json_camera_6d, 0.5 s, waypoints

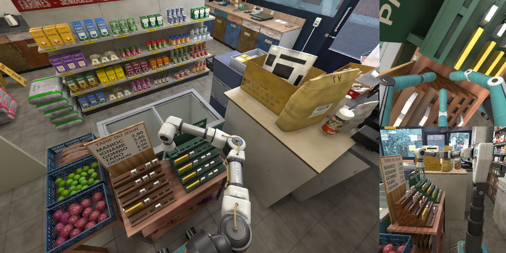R -134 202 1048, -5 58 81, 51 72 -48, 28, tips 0 -20 200, 18 10 199, -18 11 200. Base. Camera 1186, 0 -65 -76
{"arm": {"position": [-0.134, 0.202, 1.048], "rotation": [0.861, -0.390, 0.327, 0.506, 0.715, -0.481], "gripper": 0.028, "thumb": [0.000, -0.020, 0.200], "index": [0.018, 0.010, 0.199], "middle": [-0.018, 0.011, 0.200]}, "base": [0.000, 0.000, 0.000]}

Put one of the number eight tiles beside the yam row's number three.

{"arm": {"position": [-0.260, 0.227, 1.015], "rotation": [0.861, -0.385, 0.333, 0.504, 0.732, -0.458], "gripper": 0.028, "thumb": [0.000, -0.020, 0.200], "index": [0.019, 0.011, 0.200], "middle": [-0.018, 0.010, 0.200]}, "base": [0.000, 0.000, 0.000]}
